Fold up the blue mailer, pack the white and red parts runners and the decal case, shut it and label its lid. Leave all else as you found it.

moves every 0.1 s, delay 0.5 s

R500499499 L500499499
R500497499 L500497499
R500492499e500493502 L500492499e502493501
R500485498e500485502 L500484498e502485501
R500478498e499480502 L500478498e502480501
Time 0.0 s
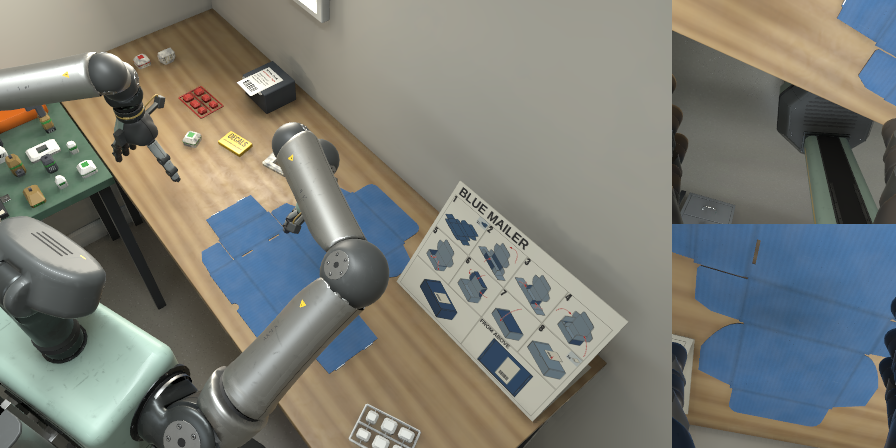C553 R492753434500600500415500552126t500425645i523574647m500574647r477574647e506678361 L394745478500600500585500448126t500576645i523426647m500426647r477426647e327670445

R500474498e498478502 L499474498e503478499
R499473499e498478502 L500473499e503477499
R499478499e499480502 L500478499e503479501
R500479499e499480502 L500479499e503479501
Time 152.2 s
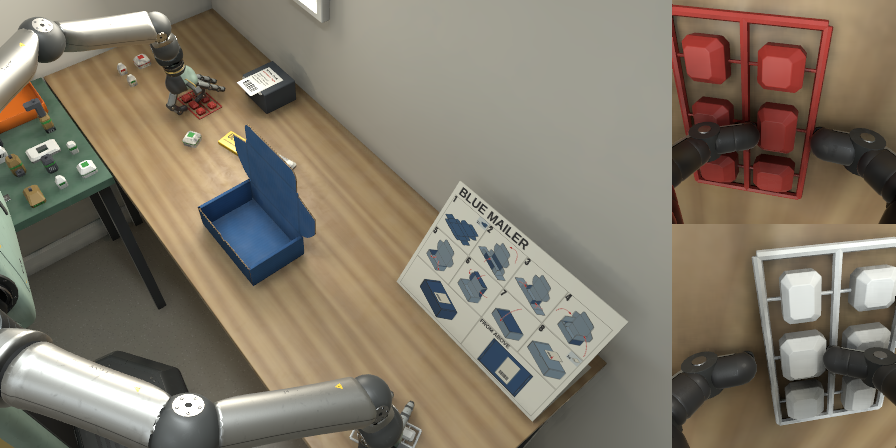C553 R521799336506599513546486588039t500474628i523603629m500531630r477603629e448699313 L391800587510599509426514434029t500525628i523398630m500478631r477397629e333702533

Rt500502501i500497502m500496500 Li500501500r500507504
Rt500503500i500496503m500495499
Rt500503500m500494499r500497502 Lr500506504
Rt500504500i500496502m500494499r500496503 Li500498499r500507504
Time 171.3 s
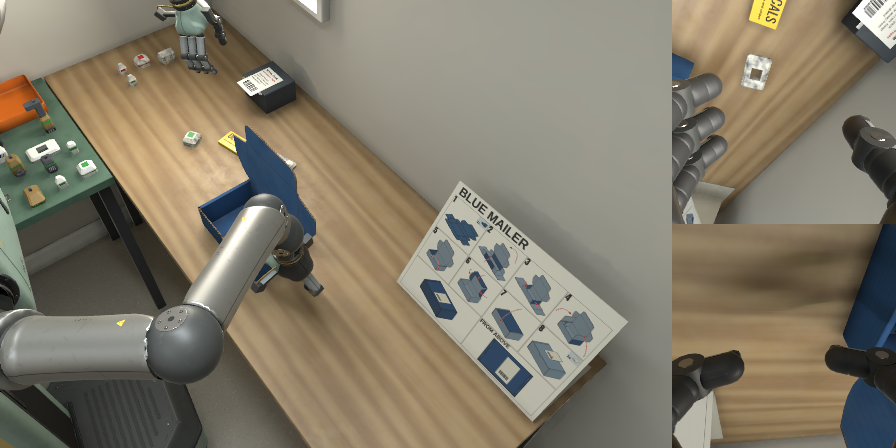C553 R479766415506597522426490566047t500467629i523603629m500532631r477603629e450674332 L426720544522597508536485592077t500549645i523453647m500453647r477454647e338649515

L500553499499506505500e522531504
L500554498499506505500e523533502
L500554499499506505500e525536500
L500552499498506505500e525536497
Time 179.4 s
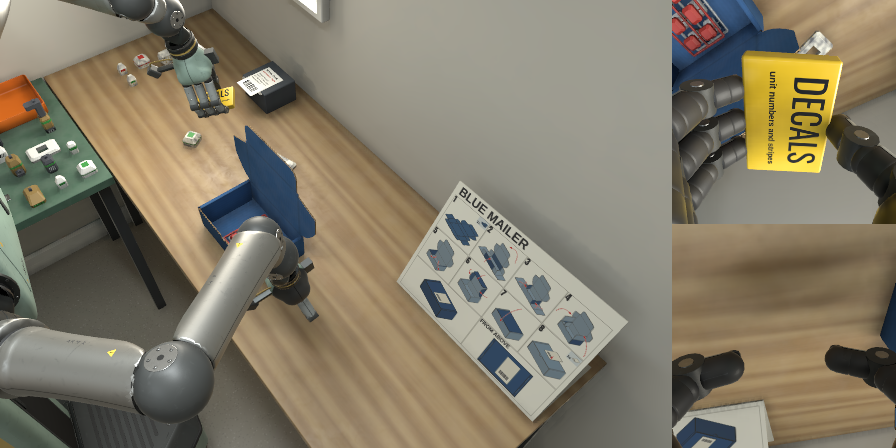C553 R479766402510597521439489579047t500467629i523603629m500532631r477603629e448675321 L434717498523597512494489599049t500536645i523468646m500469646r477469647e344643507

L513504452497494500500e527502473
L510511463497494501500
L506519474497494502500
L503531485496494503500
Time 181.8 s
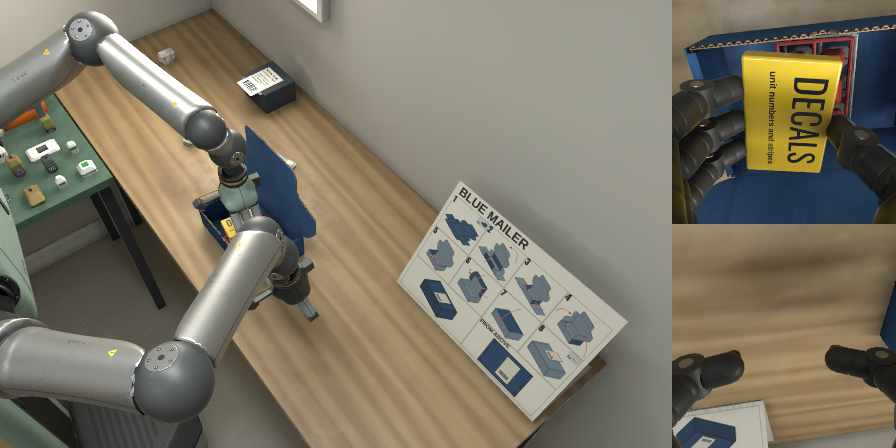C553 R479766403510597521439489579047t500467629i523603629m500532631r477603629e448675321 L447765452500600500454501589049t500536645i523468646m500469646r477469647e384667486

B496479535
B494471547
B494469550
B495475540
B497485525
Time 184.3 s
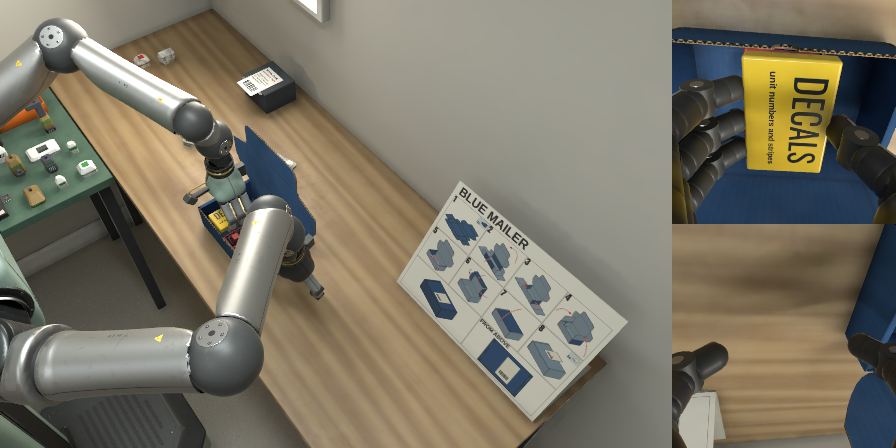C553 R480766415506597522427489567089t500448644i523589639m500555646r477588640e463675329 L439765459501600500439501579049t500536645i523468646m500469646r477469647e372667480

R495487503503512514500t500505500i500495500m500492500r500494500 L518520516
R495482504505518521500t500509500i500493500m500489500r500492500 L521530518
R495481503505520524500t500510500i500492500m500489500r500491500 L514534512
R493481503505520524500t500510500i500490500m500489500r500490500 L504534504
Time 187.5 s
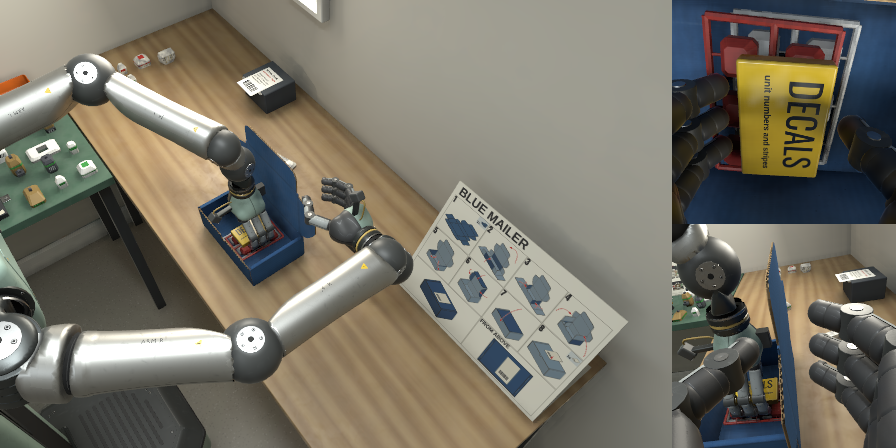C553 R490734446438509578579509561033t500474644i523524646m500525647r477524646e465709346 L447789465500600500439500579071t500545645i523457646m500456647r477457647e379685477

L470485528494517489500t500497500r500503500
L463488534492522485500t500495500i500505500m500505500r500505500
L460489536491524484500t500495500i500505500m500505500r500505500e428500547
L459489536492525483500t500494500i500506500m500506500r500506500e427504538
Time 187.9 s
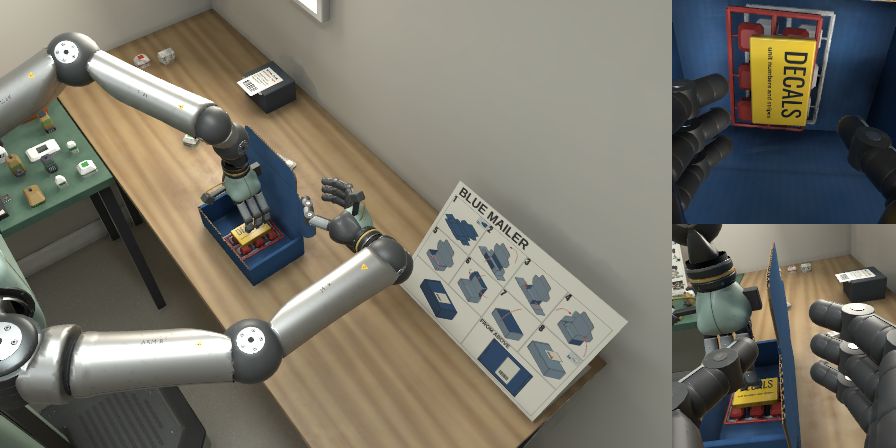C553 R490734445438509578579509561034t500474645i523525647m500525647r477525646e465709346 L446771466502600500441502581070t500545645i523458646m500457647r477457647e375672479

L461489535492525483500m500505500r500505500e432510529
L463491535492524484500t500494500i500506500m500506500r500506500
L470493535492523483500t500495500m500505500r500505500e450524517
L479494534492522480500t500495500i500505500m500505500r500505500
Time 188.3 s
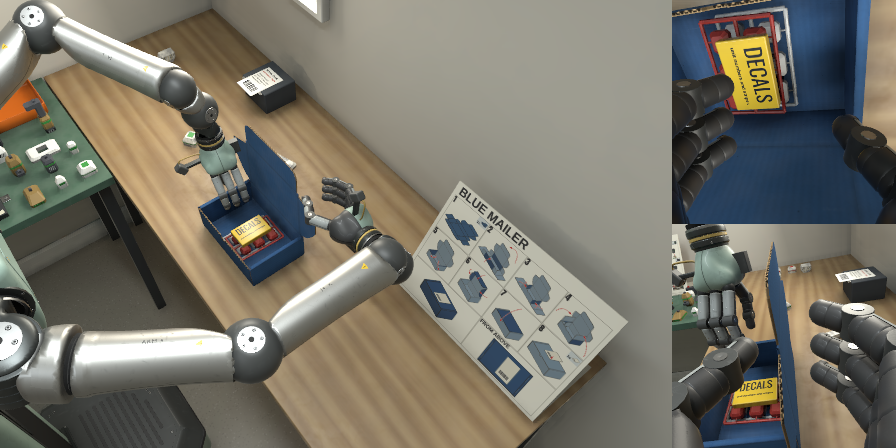C553 R490734446438509578579509561034t500474645i523525647m500525647r477525646e465709346 L435764476516598489463516592063t500541645i523461646m500460647r477461647e353668498

L491497530493519479500t500495500i500505500m500506500r500505500
L503499526494516478500t500495500i500505500m500506500r500505500
L514500525494515475500t500499500i500500501m500501500r500501500
L520501525494514473500t500494498i500502499m500503499r500503499
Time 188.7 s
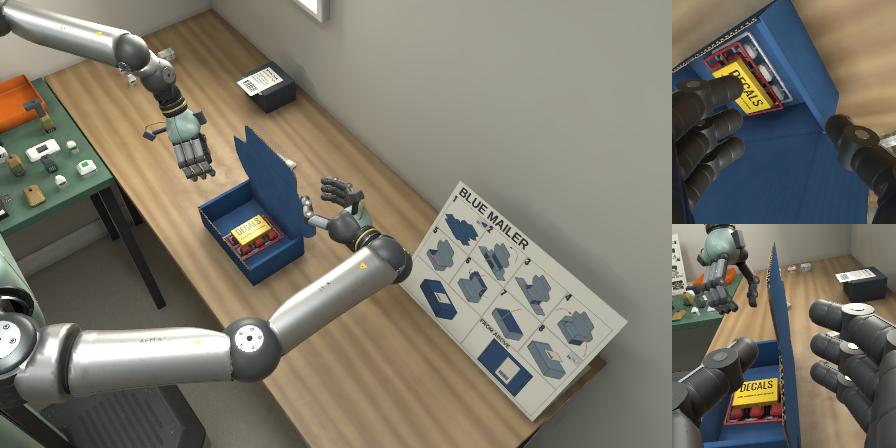C553 R490734446438509578579509561034t500474645i523525647m500525647r477525646e465709346 L419759492532589468505532595052t500536645i523467646m500466647r477467647e322671512

L522503524494513473500t500498500i500501500m500502500r500502500
L522503524493513473500t500496499i500502499m500503499
L520503522494512475500t500492498i500505499m500505499r500504499
L517503518495510479500t500499500i500500501m500501500r500501500
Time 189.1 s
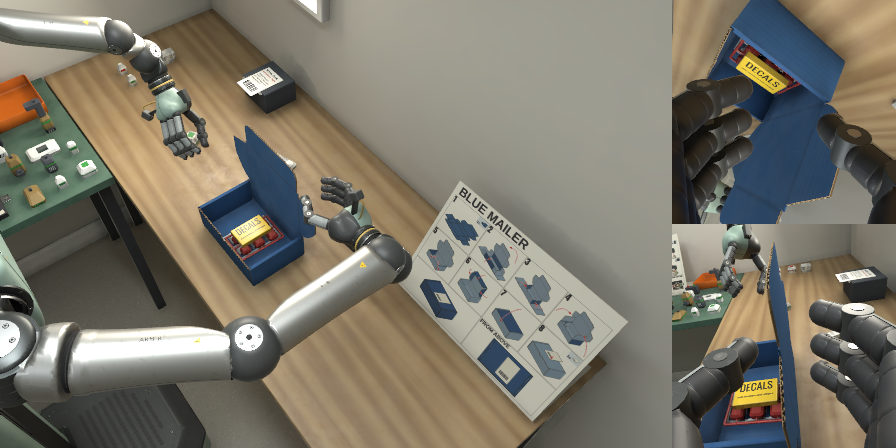C553 R490734446438509578579509561034t500474645i523525647m500525647r477525646e465709346 L415758505545572448542535584040t500531645i523472646m500472647r477472647e310681516

L510501509497505487500t500501501i500500501m500499501r500499500
Lm500498501r500498501
L499497498499500499500
L499498498
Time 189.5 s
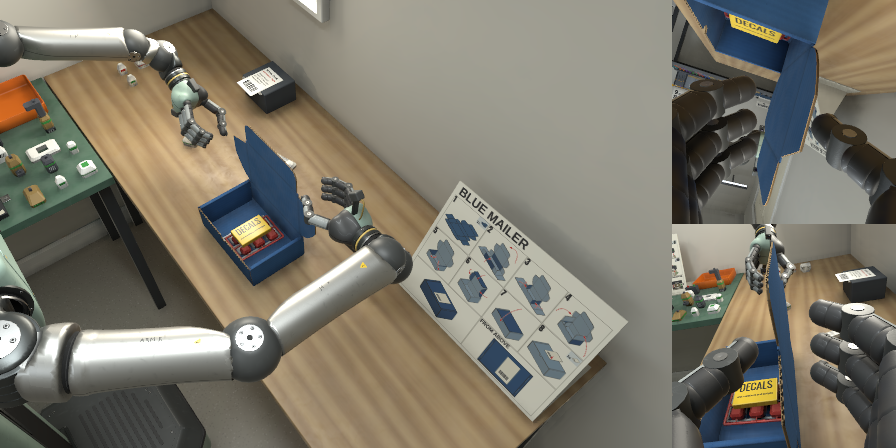C553 R490734446438509578579509561034t500474645i523525647m500525647r477525646e465709346 L425758516555546431570520569035t500527645i523474646m500475646r477475646e319695517

hold
hold
hold
hold
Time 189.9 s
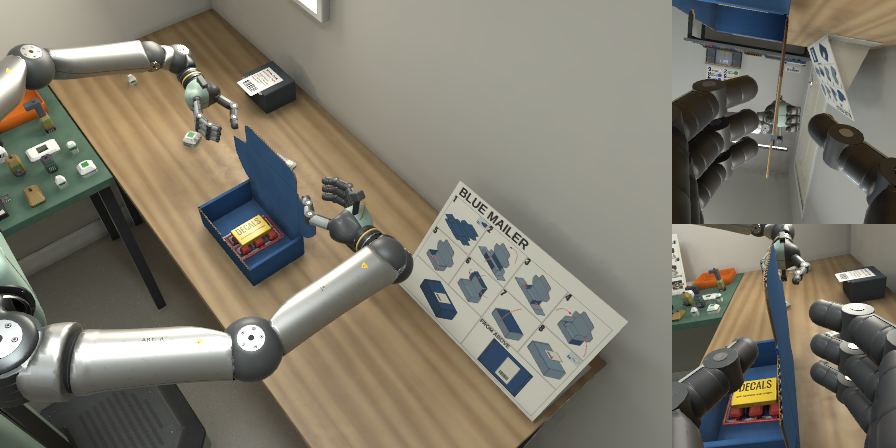C553 R490734446438509578579509561034t500474645i523525647m500525647r477525646e465709346 L430759521556531423579508561032t500526645i523475647m500476647r477475646e329707515

R497498498 L498498497
R497498497 L499498497
L499499497
hold
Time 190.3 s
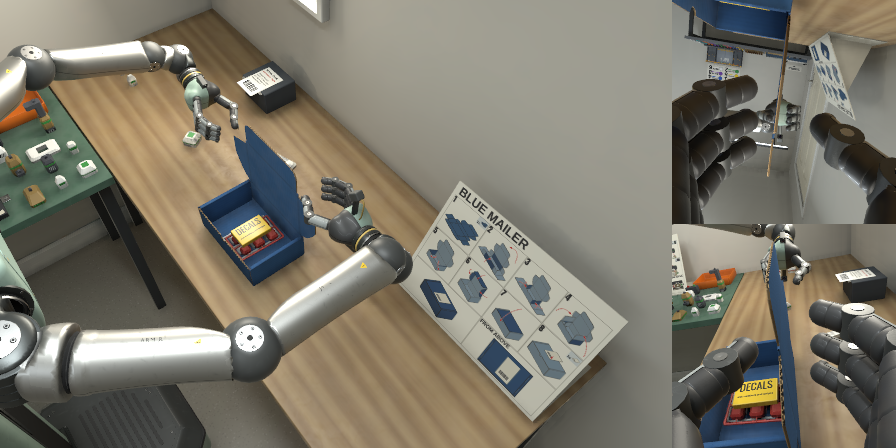C553 R490734446438509578579509561034t500474645i523525647m500525647r477525646e465709346 L430759521556530423579509561033t500526645i523475647m500475647r477475647e330707515

L499499499
hold
R492499504 L503499494501500499500
R481500515502500498500 L511499482503500498500
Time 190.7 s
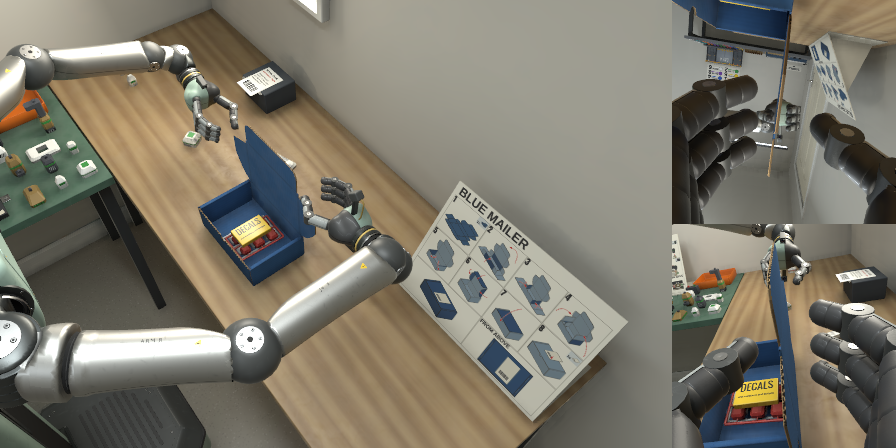C553 R490734446438509578579509561034t500474645i523525647m500525647r477525646e465709346 L430758520556530423579509561033t500526645i523475647m500475647r477475647e329707515

R475500521 L516498476503499498500
R476499522501500499500 L515498477
R479499521 L513499480
R482499520 L513499482
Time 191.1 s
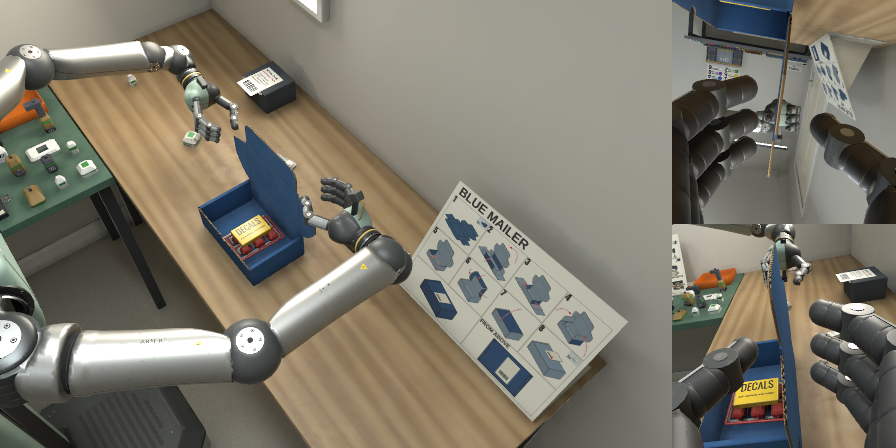C553 R490734446438509578579509561034t500474645i523525647m500525647r477525646e465709346 L430759520556530423579509561033t500526645i523475647m500475647r477475647e329707515

R486499515 L510499486
R492499507 L504499492
hold
hold
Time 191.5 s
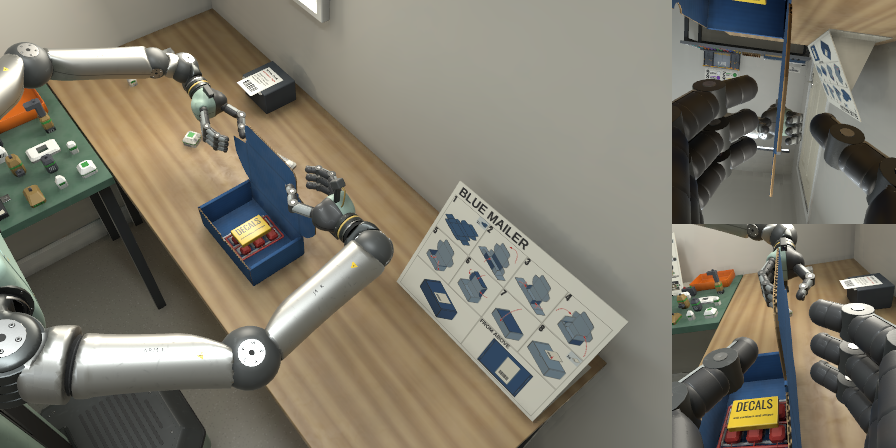C553 R481734455438509578579506561034t500474645i523525647m500525647r477525646e464715346 L436758511557531424579505562033t500526645i523475647m500475647r477475647e329706515

Rt500503500i500497500m500496500r500497500 Lt500496500i500504500m500504500r500504500
Rt500505500i500495500m500495500r500495500 Lt500495500i500506500m500505500r500506500
Rm500495500 Lt500495500m500505500
Rt500505500i500495500m500495500r500495500 Lt500495500i500506500m500505500r500506500
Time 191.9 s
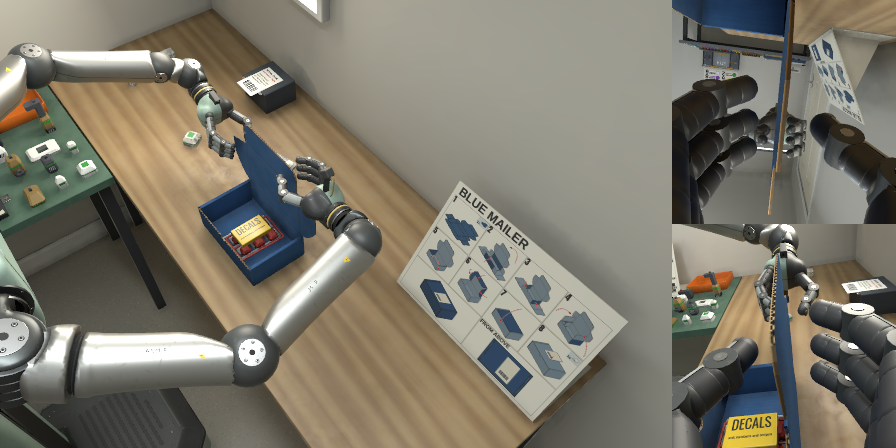C553 R476734461439509578579506561034t500474645i523525647m500525647r477525646e463719348 L440759506557531424579505562033t500526645i523475647m500475647r477475647e330706515

Rt500505500i500495500m500495500r500495500 Lt500495500i500506500m500505500r500506500
Rt500505500i500495500m500495500r500495500 Lt500495500i500506500m500505500r500506500
Rt500505500i500495500m500495500r500495500 Lt500495500i500506500m500506500r500506500
Rt500505500i500495500m500495500r500495500 Lt500495500i500506500m500506500r500506500
Rt500505500i500495500m500495500r500495500 Lt500495500i500506500m500506500r500506500
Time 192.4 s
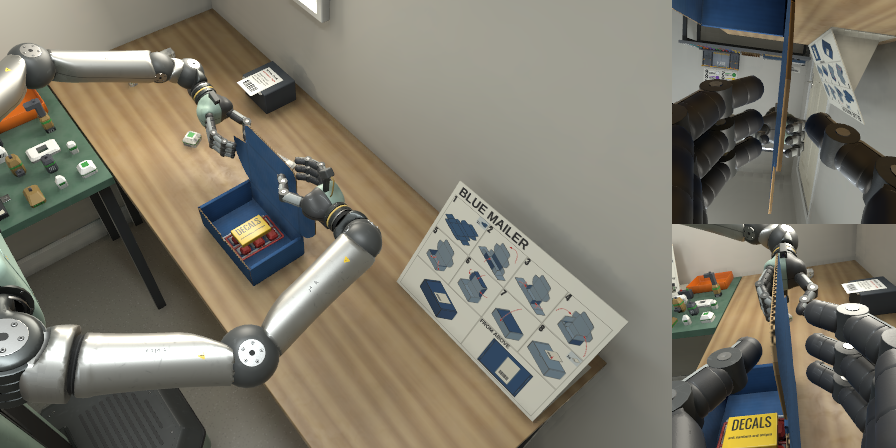C553 R476734461439509578579506561027t500477645i523521647m500521647r477521646e463719348 L440759506557531424579505562026t500523645i523479647m500479647r477479647e330706515

Rt500504500i500495500m500494500r500495500 Lt500495500i500506500m500506500r500506500
Rt500505500i500495500m500494500r500495500 Lt500495500i500506500m500506500r500506500
Rt500504500i500495500m500494500r500495500 Lt500495500i500506500m500506500r500506500
Rt500504500i500495500m500494500r500495500 Lt500495500
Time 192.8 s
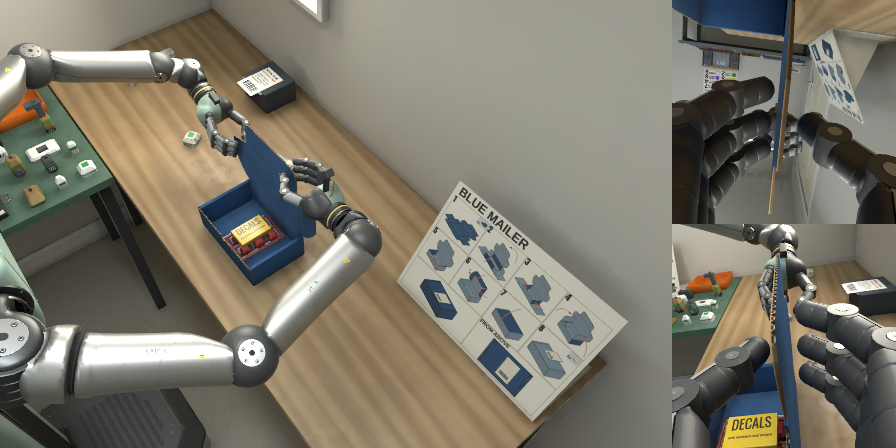C553 R476734461439509578579506561016t500482645i523516647m500516647r477516646e463719348 L440759506557531424579505562015t500518645i523485647m500485647r477485647e330706515

Rt500505500i500495500r500495500 Lt500495498i500503498m500503498r500504498
Rt500504498i500498499m500497498r500498499 Lt500483491i500509495m500509495r500510495
Rt500517491i500492496m500491495r500492496 Lt500472482i500515492m500515492r500516491
Rt500528482i500486492m500485491r500486492 Lt500469479i500517491m500517491r500518490
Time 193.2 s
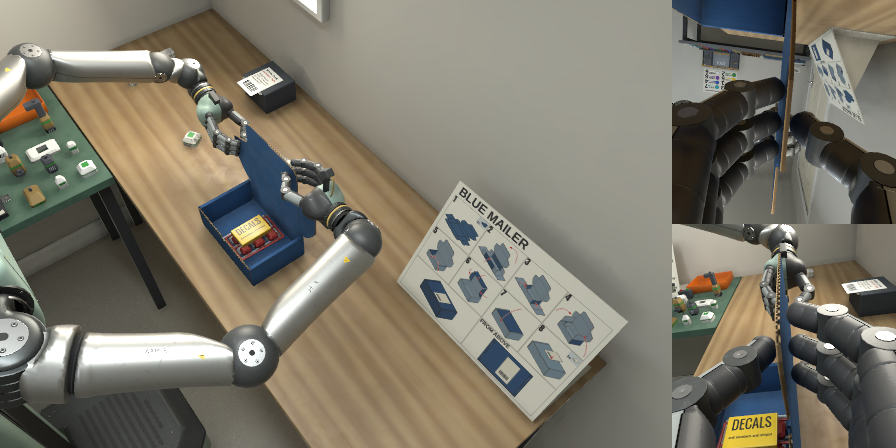C553 R476734461439509578579506561005t500487645i523510647m500510647r477510647e463719348 L440759506557531424579505562003t500512645i523492647m500491647r477491647e330706515

Rt500530479i500484491m500482491r500483491 Li500518490m500517491r500519490
Rt500530480i500484492 L499499500
Li500518491
Rt500529481
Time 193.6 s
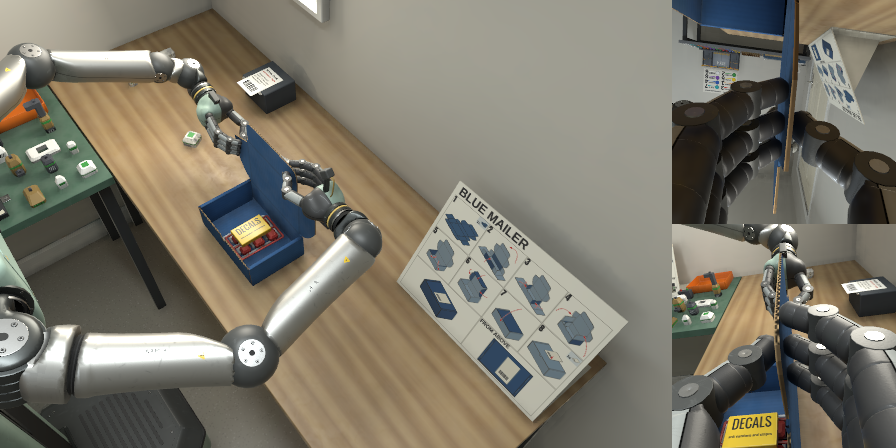C553 R477734460439509578579506561000t500489646i523506647m500507648r477507647e463719348 L440759506557531424579505562000t500511645i523494647m500494647r477494647e330706515

hold
hold
R494499494509500488500
R490500491518500477500
R488502489522500473500e499512471
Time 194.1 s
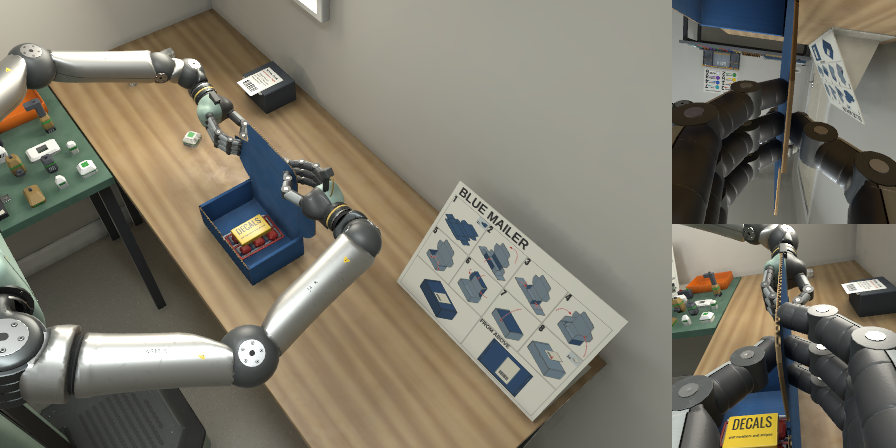C553 R476734461439509578579506561000t500491644i523505646m500506646r477506646e463719348 L440759506557531424579505562000t500509644i523495646m500495646r477495647e331706515

R489504489522500472500
R489507490522500472500i500481491r500486493 L499499500500500500500
R491509491522500472500
R492512492522500472500
R493514493522500471500i500480490m500482491r500488494
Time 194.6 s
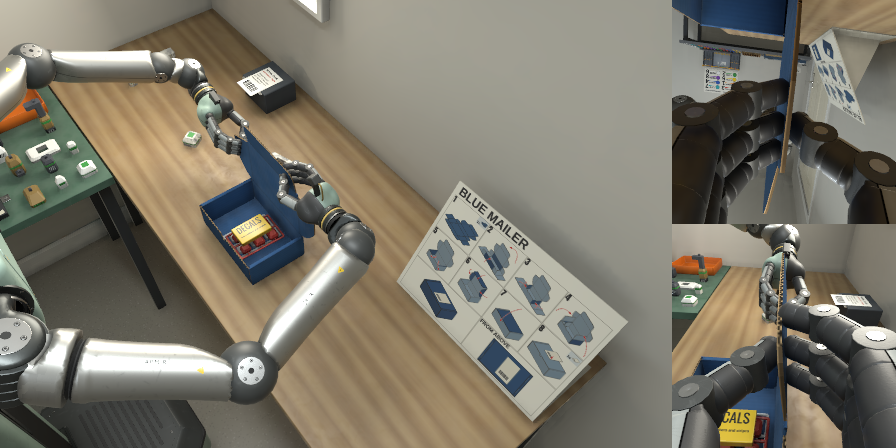C553 R474734459441509580577478559000t500491644i523506646m500506646r477505646e463722343 L440759506557531424579505561000t500509644i523495646m500495646r477494647e331706515

R494515493521500471500
R495517494521500471500
R497518495522500472500
R499518496521500472500r500485492
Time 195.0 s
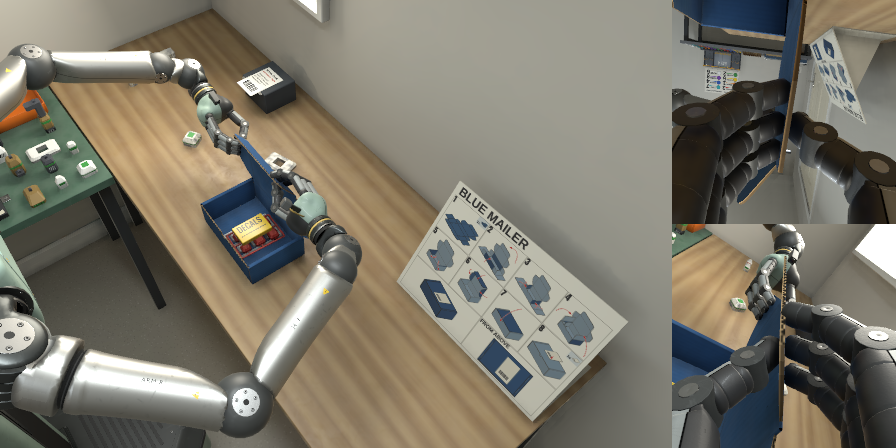C553 R469736456444506583558432544000t500491644i523508647m500506646r477504645e462726331 L440759506557531424579505561000t500509644i523496646m500495646r477493647e331706515

R500518498521500472500
R501517499521500472500
R502517499520500474500
R503515500518500476500t500522487i500487493m500486493r500487494
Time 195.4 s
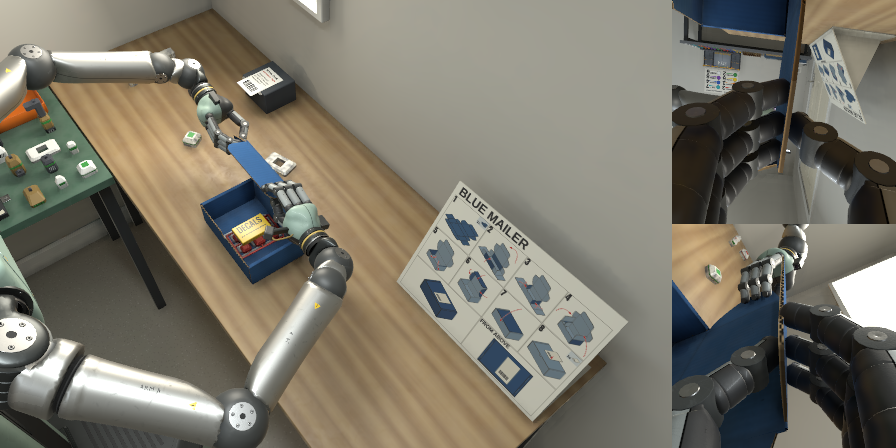C553 R467741454446502584522404517000t500492644i523507646m500506646r477506646e460729326 L440759506557531424579505561000t500509644i523496646m500495646r477494647e331706515

R502510499t500508496i500495498m500495498r500495498
R501505498500500499500t500499500i500501500m500501500r500499500
R499502497496500504500r500500499
R499500498495500505500m500499500r500498500e502496501
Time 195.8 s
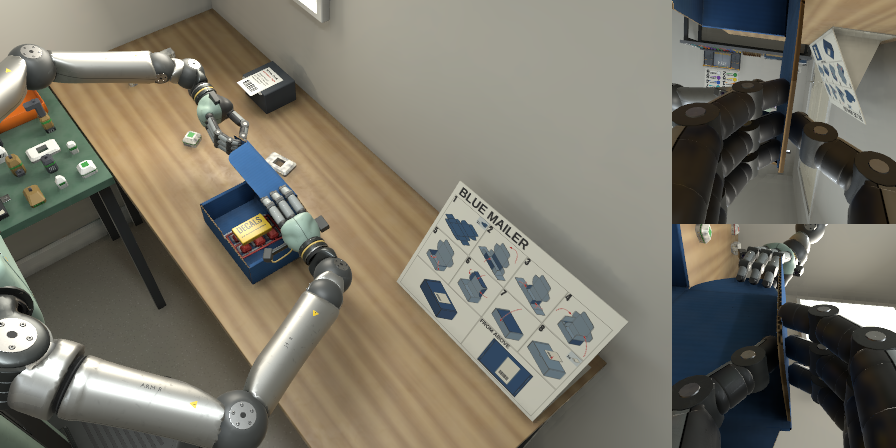C553 R467747454446497584481403485000t500492644i523506646m500506647r477507646e460730325 L440759506557531424579505561000t500509644i523496646m500495646r477494647e331706515

R499499498495500506500m500498499r500498499 Li500516492m500517492r500521489
R499499497495500505500t500499500i500500499m500499499r500499499
R502500494496500504500t500494500i500504499m500503499r500503499
R507500489497500503500t500497500i500502499m500502498r500500498
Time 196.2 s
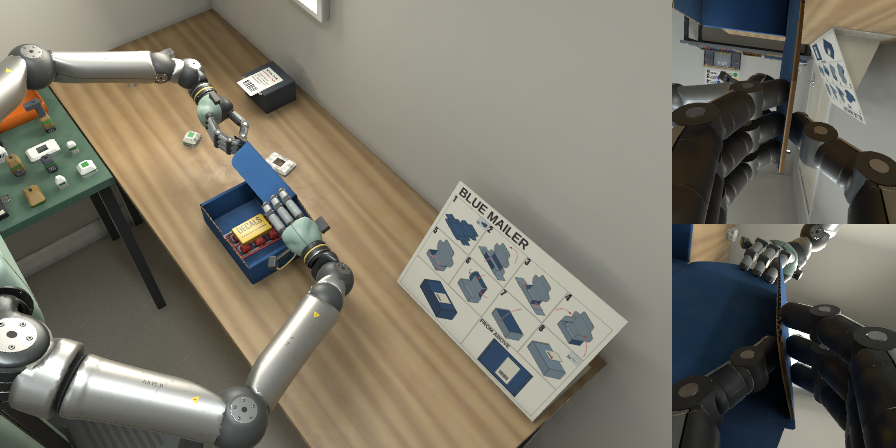C553 R468749454446496584467409474000t500491644i523507647m500508647r477510647e460731327 L440759506557531424579505561000t500509644i523496646m500495646r477494647e331706515

R513501481498500502500t500495500i500505499m500505498r500503499
R518500475r500501499
R524501469501500498500t500494501i500506500m500505499r500505500
R528502465503500496500t500491501i500507500m500506499r500507500
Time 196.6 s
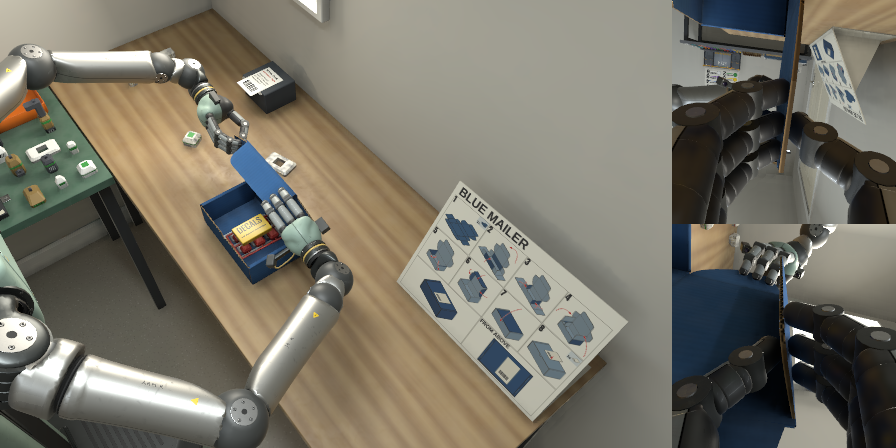C553 R467748453446497584474406480002t500490644i523509647m500510647r477511647e460729326 L440759506557531424579505561000t500509644i523496646m500495646r477494647e331706515

R526502469505499492500t500488501i500509501m500509501r500510501
R522503476507497486500i500508501r500508501
R518504488511494476500t500494500i500505500
R514506499513492467500i500503500r500503500
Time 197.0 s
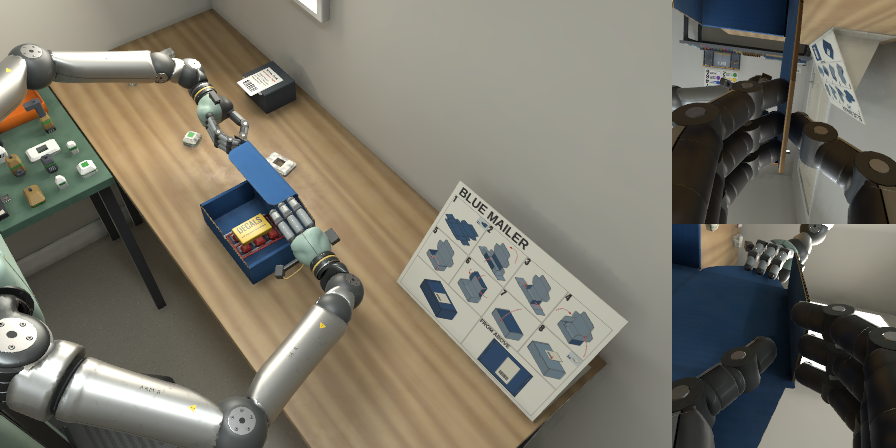C553 R474749445446497584476405482013t500486644i523514646m500516646r477514646e460728322 L440759506557531424579505561000t500509644i523495646m500495646r477494647e331706515

R511507504514492463500
R511507504515492461500
R510507504514491462500
R510506504514491463500
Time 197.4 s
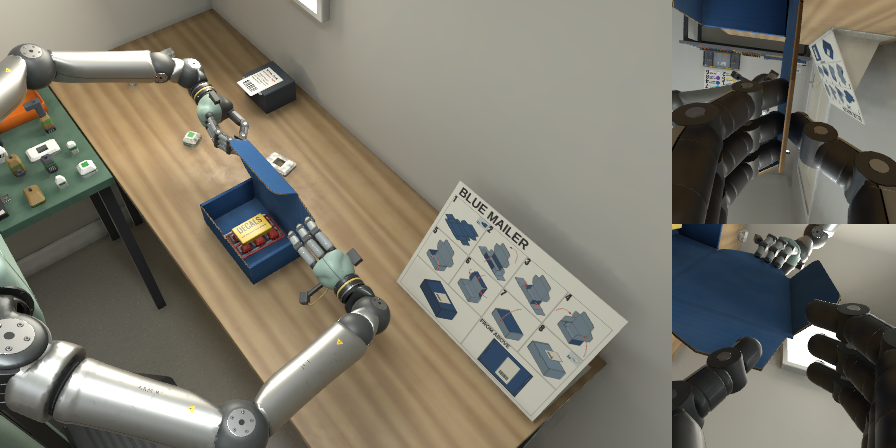C553 R485751432443500582461412473031t500475645i523523647m500524646r477523647e461723319 L440759506557531424579505561000t500509644i523495646m500495646r477494647e331706515

R506505505511493470500
R501504507508496478500
R491502514505498488500
R484500520502499495500
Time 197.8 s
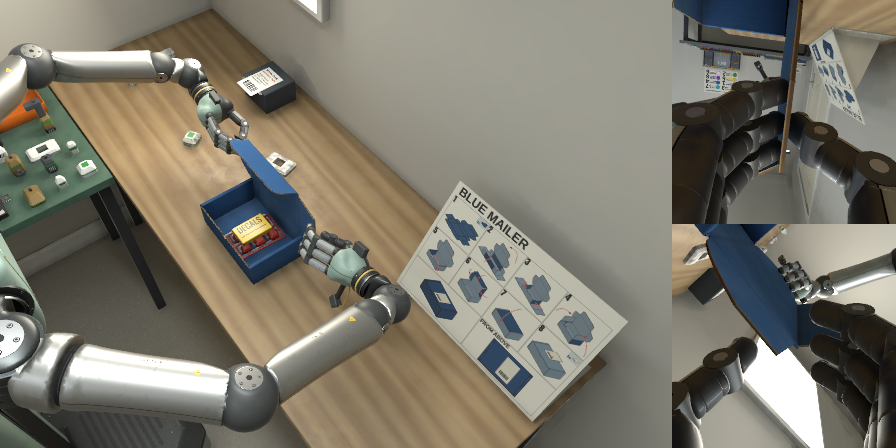C553 R491755434438516577427453451034t500474645i523525647m500525647r477525647e465714329 L440759506557531424579505561000t500509644i523495646m500495646r477494647e331706515

R481499523
R481499522t500501500i500498500m500498500r500498500
R487499513t500505500i500495500m500495500r500495500
hold
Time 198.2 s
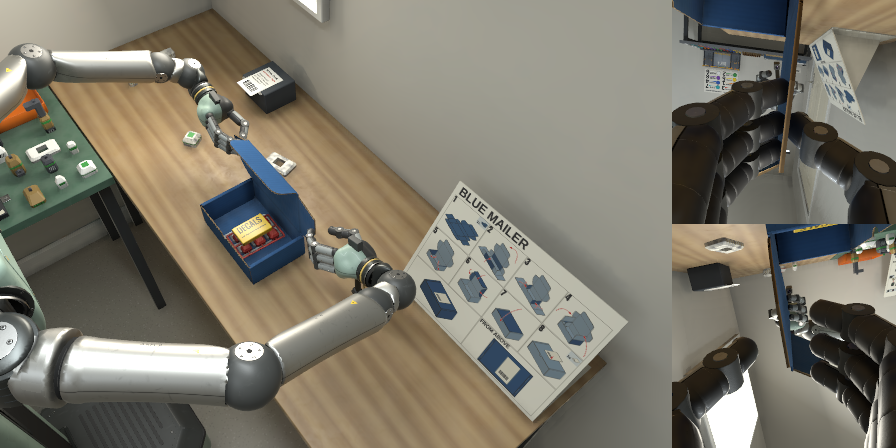C553 R493757437440530575421493440034t500474645i523525647m500525647r477525647e466706335 L440759506557531424579505561000t500509644i523495646m500495646r477494647e331706515

Rt500505500i500495500m500495500r500495500
R500499499t500505500i500495500m500495500r500495500
Rt500505500i500495500m500495500r500495500
Rt500505500i500495500m500495500r500495500
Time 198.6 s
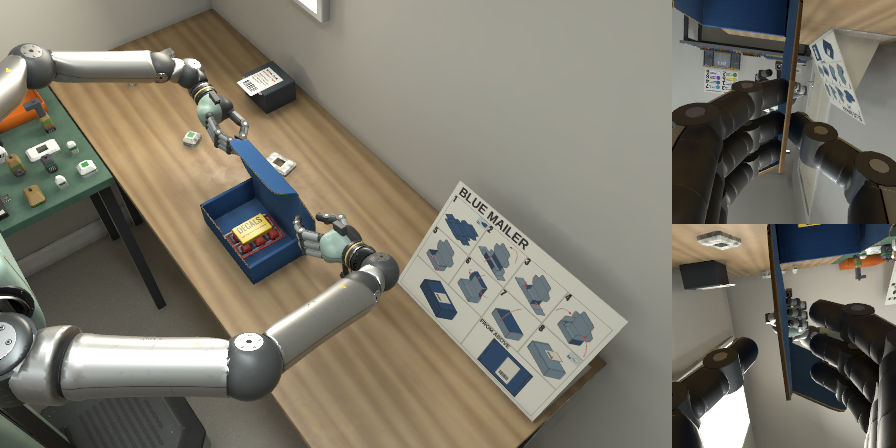C553 R486758446441531574421495439033t500474645i523524647m500524647r477524647e466705338 L440759506557531424579505561000t500509644i523495646m500495646r477494647e331706515

Rt500505500i500495500m500495500r500495500
Rt500505500i500495500m500495500r500495500
Rt500505500i500495500m500495500r500495500
Rt500505500i500495500m500495500r500495500
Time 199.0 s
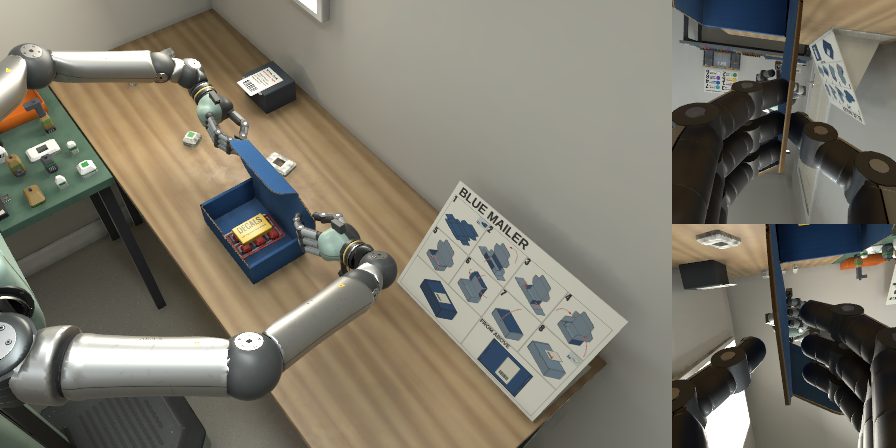C553 R485758447441531574421495439021t500479645i523518647m500518647r477518647e466705338 L440759506557531424579505561000t500509644i523495646m500495646r477494647e331706515

Rt500505500i500495500m500495500r500495500
Rt500505500i500495500m500495500r500495500
Rt500505500i500495500m500495500r500495500
Rt500505498i500497499m500497499r500497499
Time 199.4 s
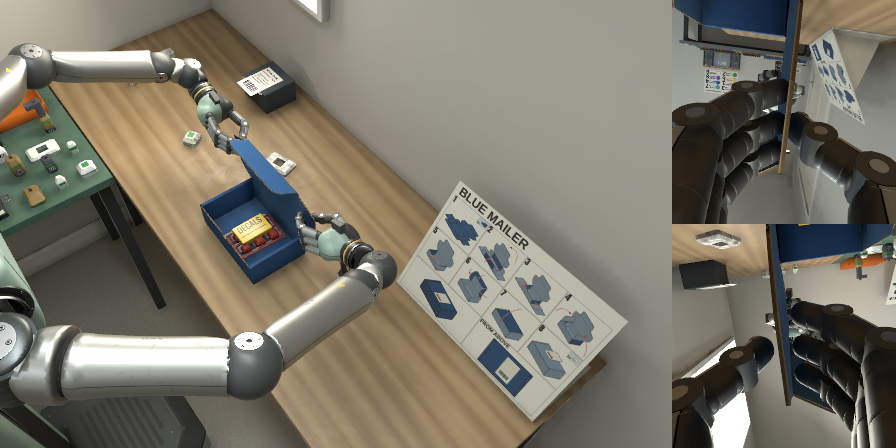C553 R485758447441531574421495439010t500485645i523513647m500513647r477513647e466705338 L440759506557531424579505561000t500509644i523495646m500495646r477494647e331706515

Rt500517491i500492496m500491495r500490495
Rt500527482i500486492m500485491r500484491
Rt500530479i500484491m500483491r500482490
Rt500530480r500482491 Lt500471481i500517491
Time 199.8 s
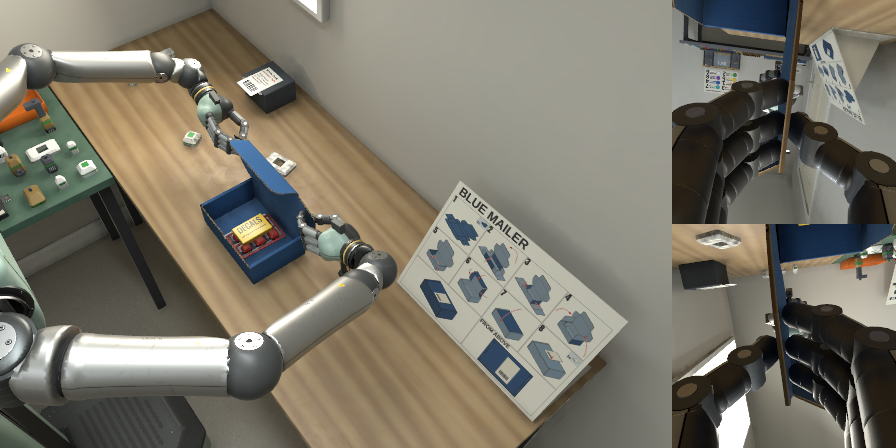C553 R485758447441531574421495439001t500489645i523507647m500508647r477509647e466705338 L440759506557531424579505561000t500509644i523495646m500495646r477494647e331706515

Rm500483492
Ri500484492
hold
hold
R496498497500510499500t500525485i500487494m500486493r500485493 L496499496501490500500t500475485i500515492m500514493r500517491
